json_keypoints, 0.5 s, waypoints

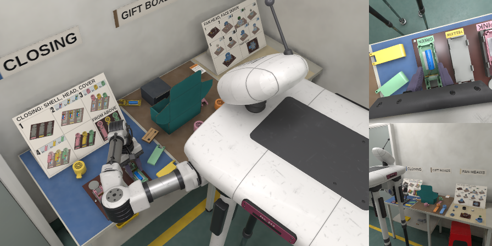R 579 114 44, -34 4 -94, 12 99 0, 37. Base. Camera -90 570 1283, 43 -49 -76, -75 -66 1
{"arm": {"points": [620.2, 108.6, 156.5, 575.4, 85.5, 43.9, 582.5, 142.1, 43.9]}, "base": [0.0, 0.0, 0.000]}

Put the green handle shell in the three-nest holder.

{"arm": {"points": [619.8, 108.8, 143.7, 574.4, 79.8, 31.0, 583.0, 148.3, 31.1]}, "base": [0.0, -0.2, 0.000]}
